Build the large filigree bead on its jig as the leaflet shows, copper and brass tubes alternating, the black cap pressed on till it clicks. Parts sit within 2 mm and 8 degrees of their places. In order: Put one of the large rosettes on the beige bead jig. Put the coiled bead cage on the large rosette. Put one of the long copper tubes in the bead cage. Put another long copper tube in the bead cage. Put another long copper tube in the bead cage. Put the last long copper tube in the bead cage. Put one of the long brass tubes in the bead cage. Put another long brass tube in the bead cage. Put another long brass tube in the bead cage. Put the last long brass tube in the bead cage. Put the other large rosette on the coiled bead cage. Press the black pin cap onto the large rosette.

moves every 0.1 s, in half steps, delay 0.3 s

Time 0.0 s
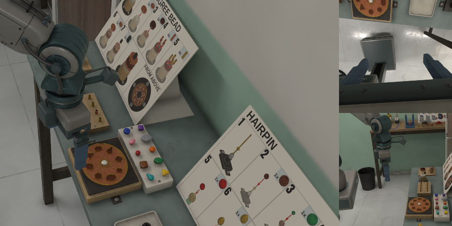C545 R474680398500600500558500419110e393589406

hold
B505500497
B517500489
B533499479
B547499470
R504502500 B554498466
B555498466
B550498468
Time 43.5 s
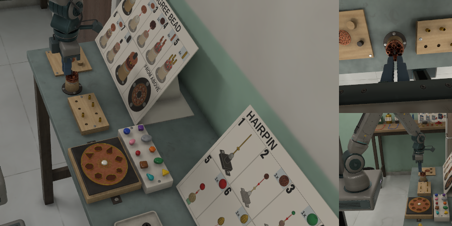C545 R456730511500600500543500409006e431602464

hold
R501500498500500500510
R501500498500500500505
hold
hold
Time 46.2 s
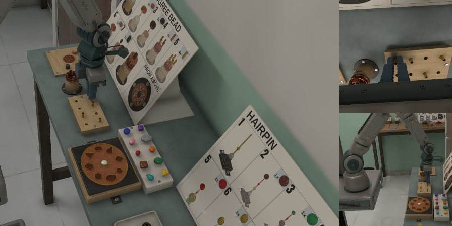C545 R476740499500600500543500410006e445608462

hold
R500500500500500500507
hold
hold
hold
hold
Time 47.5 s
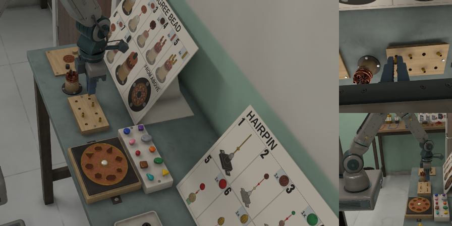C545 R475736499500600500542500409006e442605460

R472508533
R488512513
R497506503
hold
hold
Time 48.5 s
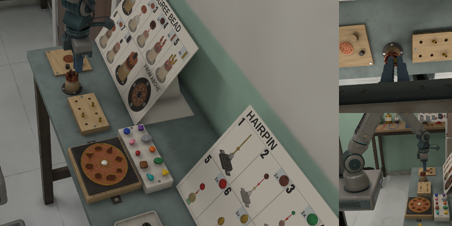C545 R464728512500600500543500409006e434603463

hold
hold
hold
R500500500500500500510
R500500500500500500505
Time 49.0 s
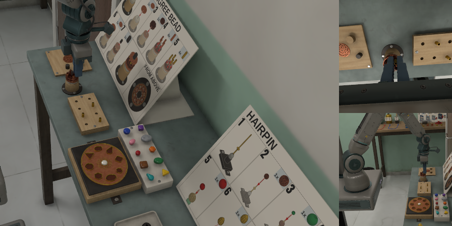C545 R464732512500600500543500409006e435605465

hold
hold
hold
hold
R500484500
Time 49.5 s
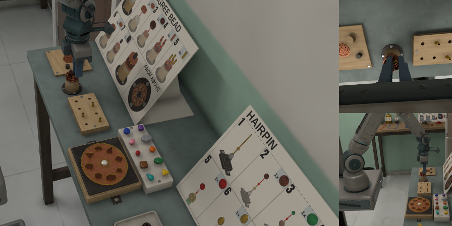C545 R464732512500600500542500409011e435605465

R504472495500500500505
R522476469
R543492439
R556512422
R556530421
R546546436
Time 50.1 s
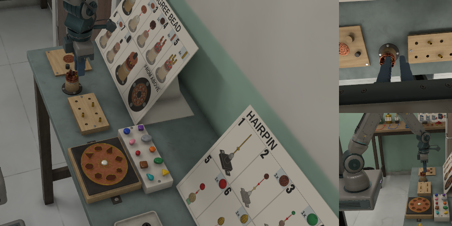C545 R466728510500600500543500410016e435602462

R532552455
R515544477
R504532493
R500516500
R500506500
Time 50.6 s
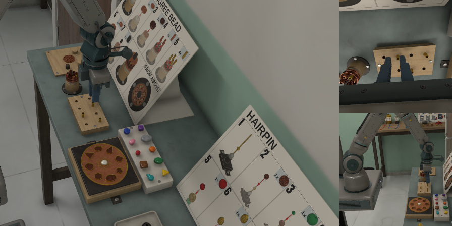C545 R479737492499600500542500409016e444605457

hold
hold
R500500500500500500491
hold
hold
R500500500500500500497
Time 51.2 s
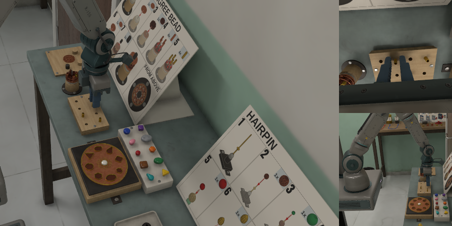C545 R479740492500600500543500409016e447607459

hold
hold
R500498500500500500507
hold
hold
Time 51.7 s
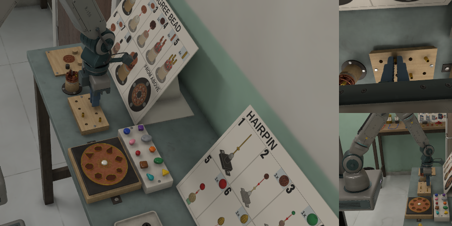C545 R479740492500600500543500409005e447607459

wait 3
R500488500
R497472503
R487452517
R475442536e464474487
R462446560
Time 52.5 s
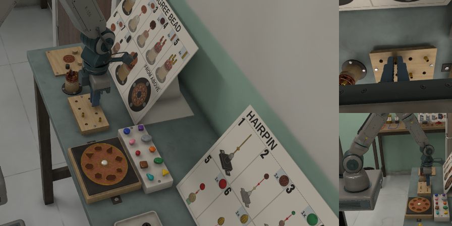C545 R479740492500600500543500409006e446607458

R452460573
R445474582
R447486581
R459502561
R474514538
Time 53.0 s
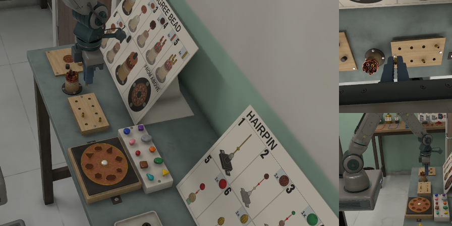C545 R472727503500600500542500409006e437601457

R489512518
hold
hold
hold
R501508498
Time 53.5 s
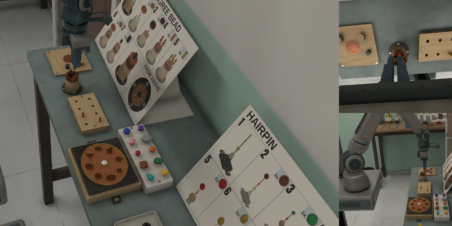C545 R462727517500600499543500409006e434604465

R501518498
R500522500
R500520500
hold
R500504500
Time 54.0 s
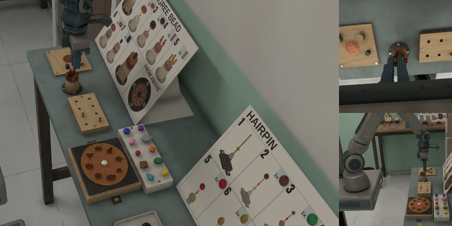C545 R462729516500600500542500409006e434604465

R500500500
hold
R500500500500500500510
R500500500500500500505
hold
hold
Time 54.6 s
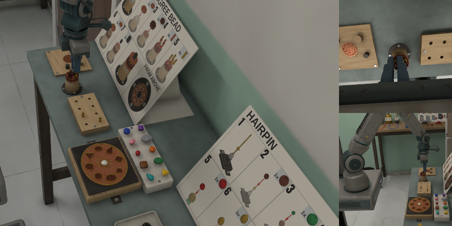C545 R462732517500600500543500409006e435606467

hold
hold
R501484498
R502472492500500500505
R509474463
R517488428
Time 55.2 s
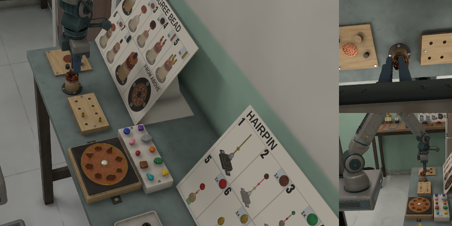C545 R462732517500600500543500409011e435606467

R522500402
R524510395
R524520397
R523528400
R520540418
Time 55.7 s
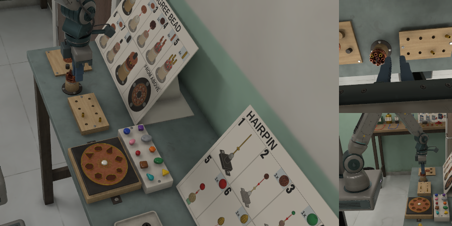C545 R466728501500600500542500409016e434600458

R515548440
R509544469
R503530488
R499514498
R498506499
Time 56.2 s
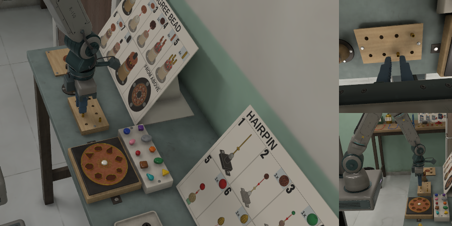C545 R471737480499600500543500410016e441600451

hold
hold
R500498500500500500491
hold
hold
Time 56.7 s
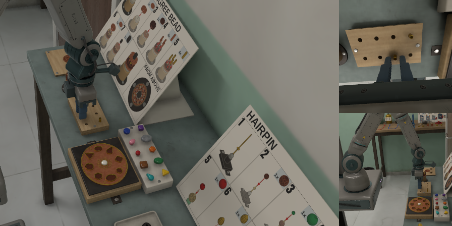C545 R471740479500600500543500410016e444603453

R500500500500500500497
hold
hold
R500500500500500500507
hold
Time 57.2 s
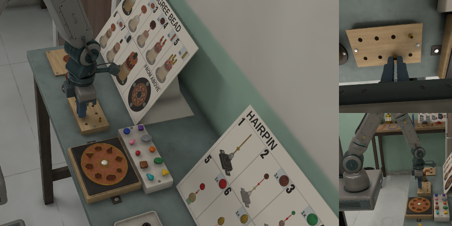C545 R471740479500600500543500410005e444603452

hold
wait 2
R500488500
R499474504
R493458517
R484450535
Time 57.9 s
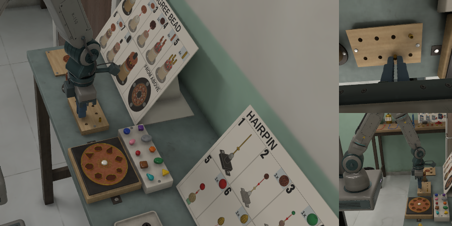C545 R471740479500600500543500410006e444603453

R473452557
R466460575
R463472585
R462480589
R462488587
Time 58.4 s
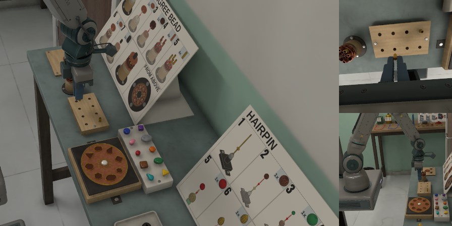C545 R467729488500600500542500409006e436598450

R463494583
R472506561
R483514537
R494512515
hold
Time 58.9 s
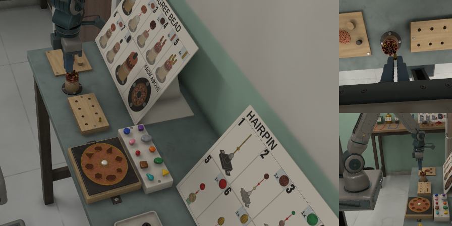C545 R457725510500600499543499410006e430599459

R500500500
hold
R500502500
R500508500
R501516498
R501520498
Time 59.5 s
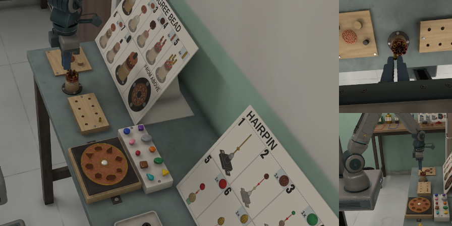C545 R456727514500600500543500409006e430601463

R500520500
R500512500
hold
hold
hold
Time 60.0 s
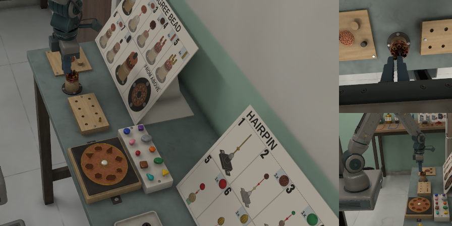C545 R456732514500600500543500410006e431603465

R500500500500500500510
R500500500500500500505
hold
hold
hold
hold
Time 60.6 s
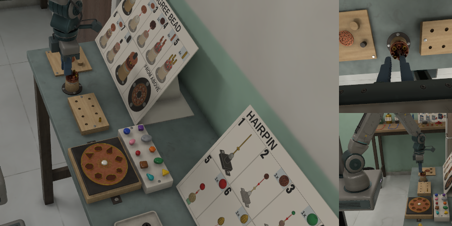C545 R456732513500600500543500410016e432603466

hold
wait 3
R500486500
R504474495500500500505
R520474473
R539486445
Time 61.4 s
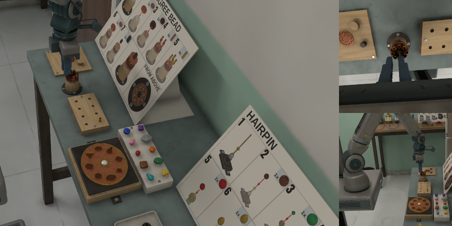C545 R456732513500600500543500410011e432603466

R555496426
R561504420
R562510416
R562514416
R561520418
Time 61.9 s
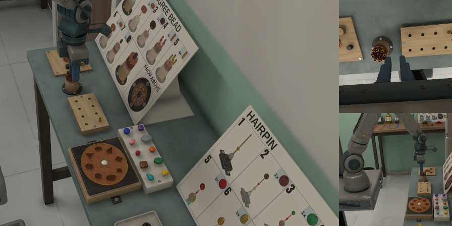C545 R464727502500600500543500409016e433600458

R558528421
R546538434
R534544454
R517538476
R507528492
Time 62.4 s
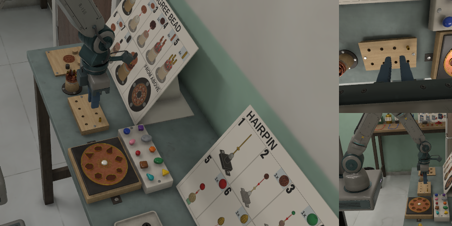C545 R480733481499600500543500409016e442601449

R500514500
R499504502
hold
hold
R500500500500500500491
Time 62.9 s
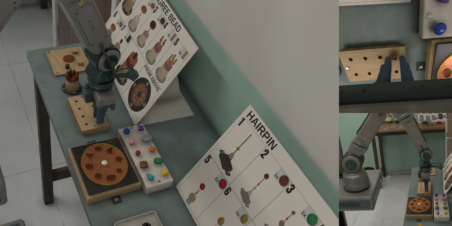C545 R484740476500600500543500410016e450605450

hold
hold
R500500500500500500497
hold
hold
R500500500500500500507
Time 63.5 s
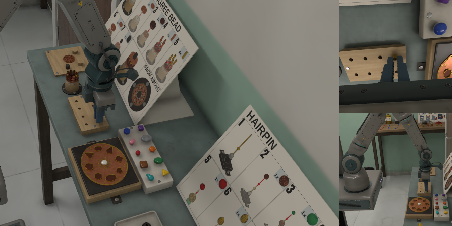C545 R484740476500600500543500410006e450605450

hold
hold
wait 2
R500486500
R497470503
R484454518
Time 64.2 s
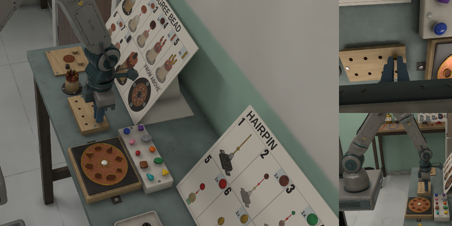C545 R484740476500600500543500410006e450605450

R470448539
R454454559
R443464573
R439474580
R437480582
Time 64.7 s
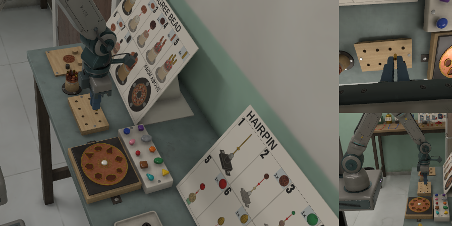C545 R479731482500600500543500410006e443601448

R437488580
R442494577
R456506558
R471516535
R487514515
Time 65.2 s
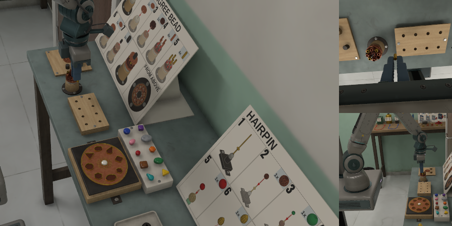C545 R463725503500600499543499410006e432598455

R496504505
hold
hold
R500510500
R500518500
R500522500
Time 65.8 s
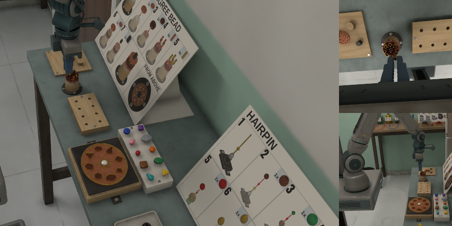C545 R458727509500600500543500410006e431600461

R501518498
R501512498
hold
hold
hold
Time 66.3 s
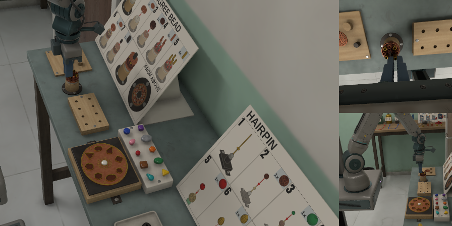C545 R458731509500600500543500410006e432602463

R500500500500500500510
R500500500500500500505
hold
hold
hold
hold
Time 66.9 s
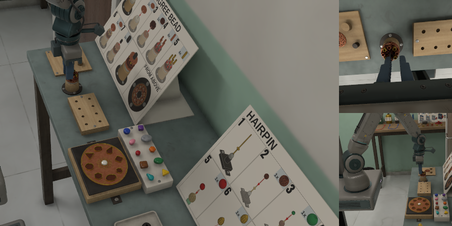C545 R458732509500600500543500410016e432602463

hold
hold
R500484500
R498472508500500500539e494490484
R494474542500498500500
R491490581500494500500
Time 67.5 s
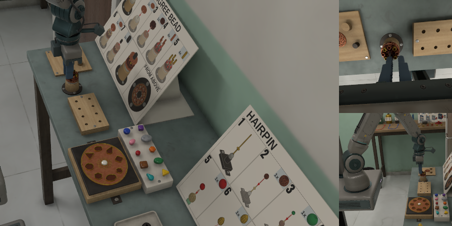C545 R458732509500600500543500410011e432602463

R486506606500490500500
R485516610500488500500
R486526606500488500500
R488536599500488500500
R492544571
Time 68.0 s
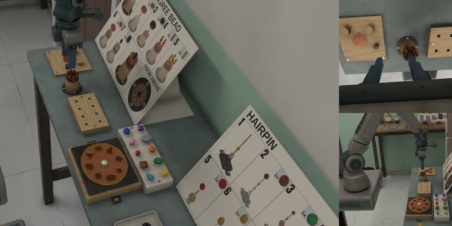C545 R456728524500600500546500411050e432605468

R495542538502496499500
R498526514
hold
R502500501
hold
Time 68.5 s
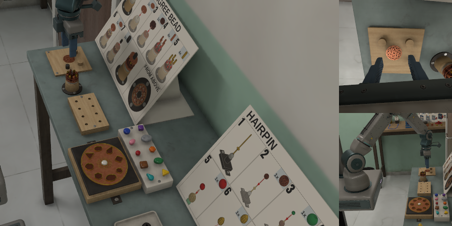C545 R453737545500600499553499415050e434618484

R501502498
R501516498
R501530498
R500534500
R500528500
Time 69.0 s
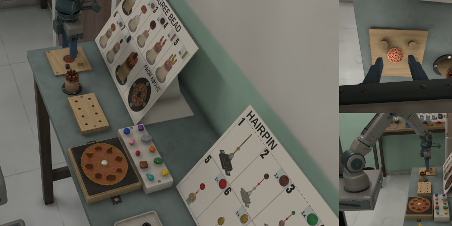C545 R453739545500600500553500415050e434619484

R500514500
hold
hold
R500500500500500500484
hold
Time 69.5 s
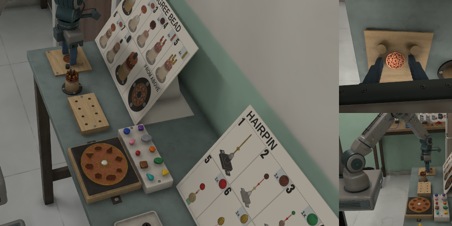C545 R453745545500600500553500415050e435623487

hold
hold
hold
R501500498500500500496
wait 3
R500484500
R501464498
R504440480
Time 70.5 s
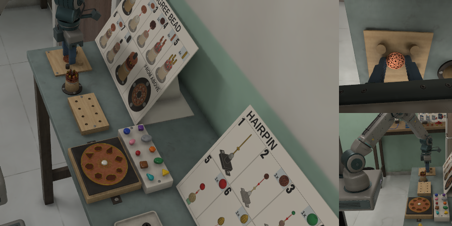C545 R453745545500600500553500415036e435623487

R508428459
R514432429
R519448407
R522466394
R522478394
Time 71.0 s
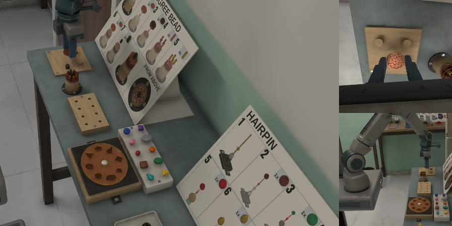C545 R453737543501600500553500415036e433615480

R518494418
R512508445
R506510473
R503504490
hold
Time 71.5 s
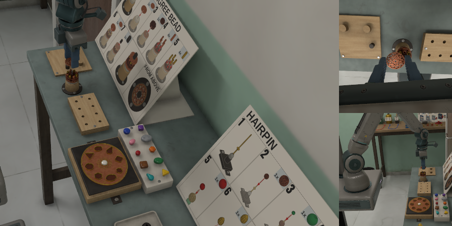C545 R459726516500600500553500415036e433602463

hold
hold
hold
R500506500
R500512500
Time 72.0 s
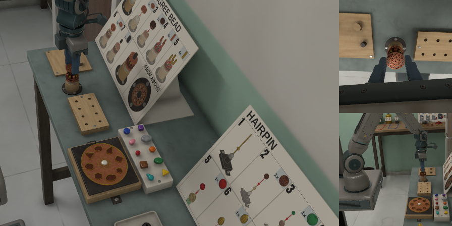C545 R460727513500600500553500415036e433602462

R500514500
R500512500
R500512500
R500514500
hold
hold
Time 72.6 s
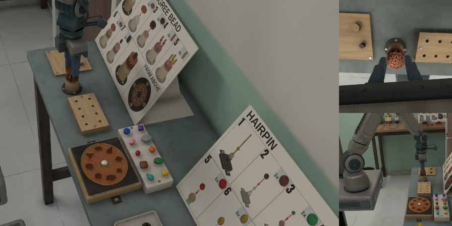C545 R460730513500600500553500415036e434603463

hold
hold
R500500500500500500510
R501500498500500500509
hold
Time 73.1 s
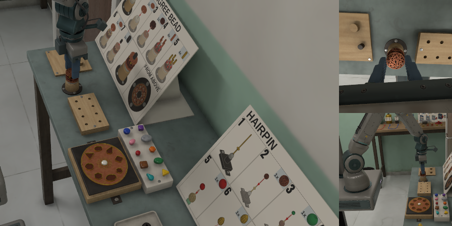C545 R460732513500600500553500415036e435604464

hold
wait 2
R499484502
R498472508500500500481
R489478536500504500500
R478496569499510502500
